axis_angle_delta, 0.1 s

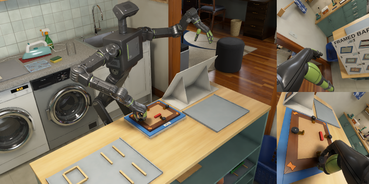R 403 -420 62, 0 0 -100, 82 57 0, 10, tips 16 29 125, 16 65 126, 7 43 73, -10 40 65, -21 39 59. L 508 338 331, 0 0 -100, -100 0 0, 96, tips 15 12 123, 21 -106 124, 4 -106 125, -13 -107 122, -28 -104 102. Base. Camera 1162 -1570 1061, -48 72 -50, 85 52 -6

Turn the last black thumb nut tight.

right position: 0.0 0.0 -0.1; rotation: -0.02 0.04 -1.00 9.5; gripper: 0.0; thumb: 0.0 0.5 -0.1; index: 0.0 -0.5 -0.2; middle: 0.0 0.1 0.0; ring: 0.0 0.0 0.1; little: 0.0 0.1 -0.1
left position: 0.0 0.0 0.0
base: 0.0 0.0 0.0
